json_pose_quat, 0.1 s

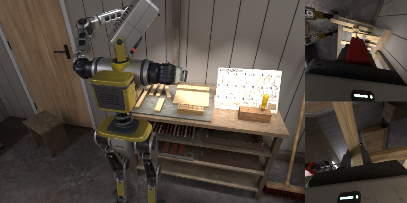R 534 93 997, -9 100 0, 0 0 -100, 29. L 477 113 1232, 0 -2 -100, 100 1 0, 42. Base. Camera -807 -407 1620, 81 25 -53, 26 -96 -4
{"right": {"position": [0.534, 0.093, 0.997], "rotation": [0.706, -0.707, -0.032, 0.029], "gripper": 0.029}, "left": {"position": [0.477, 0.113, 1.232], "rotation": [0.006, 0.703, 0.711, -0.005], "gripper": 0.042}, "base": [0.000, 0.000, 0.000]}

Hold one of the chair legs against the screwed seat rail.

{"right": {"position": [0.533, 0.102, 0.997], "gripper": 0.001}, "left": {"position": [0.477, 0.113, 1.234], "gripper": 0.032}}
